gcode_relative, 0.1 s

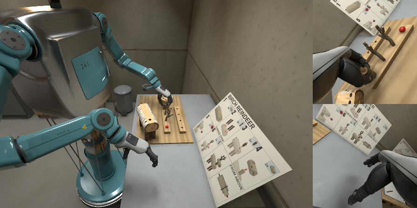R 420 -260 959, 2 0 -100, 100 2 2, 96, tips 15 -11 123, 23 100 126, 6 104 125. L 430 231 865, 4 0 -100, -100 8 -4, 17, tips 15 -31 124, 24 -64 125, 7 -63 125. Base. Camera 550 -574 1460, -17 79 -59, 97 22 1

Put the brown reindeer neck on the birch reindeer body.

T2 G91 G1 X-0.1 Y-0.2 Z9.1 A0.0 B0.0 C0.0 S2.8
T2 M100 (thumb) 0.1 -1.1 0.1
T2 M100 (middle) 0.1 1.3 0.4
